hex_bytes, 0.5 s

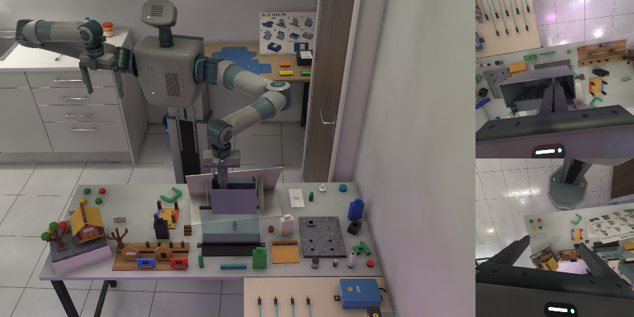R -558 907 1553, 0 100 0, 96 0 -26, 128. L -76 1117 1197, 0 100 0, -100 0 2, 2. Base. Camera 1491, -1 63 77, 100 2 0

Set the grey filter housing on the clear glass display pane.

8058037FE8008008000008408728B7800800800FFF800800800
